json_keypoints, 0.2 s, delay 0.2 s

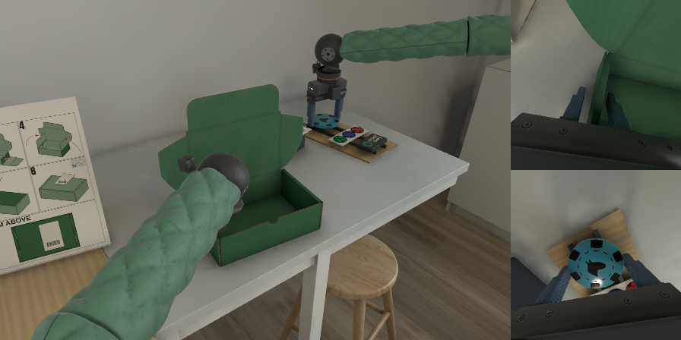R 937 -415 40, 0 -1 -100, -28 -96 0, 89. L 808 168 33, 52 -15 -84, -28 -96 0, 36. Base. Camera 270 556 567, 60 -61 -52, -71 -70 0
{"right": {"points": [936.3, -414.2, 160.0, 951.5, -362.4, 39.7, 921.5, -467.2, 40.2]}, "left": {"points": [745.4, 185.7, 133.6, 800.1, 140.9, 32.7, 815.6, 195.1, 32.8]}, "base": [0.0, 0.0, 0.000]}

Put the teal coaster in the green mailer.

{"right": {"points": [876.8, -396.6, 208.4, 891.2, -347.5, 88.2, 862.8, -446.7, 88.6]}, "left": {"points": [731.0, 194.4, 218.6, 767.9, 154.3, 108.1, 784.7, 208.2, 108.5]}, "base": [-0.1, 0.0, 0.000]}
